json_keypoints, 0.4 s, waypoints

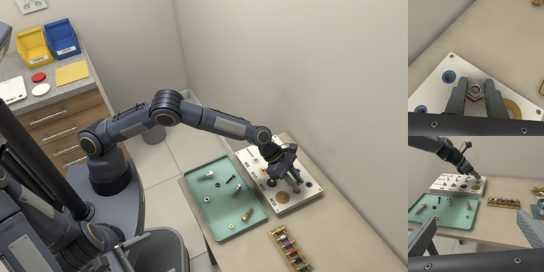R 296 -270 263, 80 49 -34, 54 -84 6, 110. L 737 -7 73, 53 -45 -72, -65 -76 0, 23. Base. Camera 471 -577 1023, -3 66 -75, 99 -8 -11
{"right": {"points": [200.4, -329.1, 303.8, 261.1, -215.5, 258.7, 331.6, -324.4, 266.7]}, "left": {"points": [673.3, 47.0, 159.2, 722.8, -23.1, 72.7, 750.7, 9.7, 72.7]}, "base": [0.0, 0.0, 0.000]}

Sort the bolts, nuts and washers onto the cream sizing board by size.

{"right": {"points": [200.3, -329.0, 303.7, 261.1, -215.4, 258.6, 331.6, -324.3, 266.9]}, "left": {"points": [674.4, 47.7, 151.0, 731.3, -13.7, 64.4, 744.4, 1.7, 64.4]}, "base": [0.1, -0.1, 0.000]}
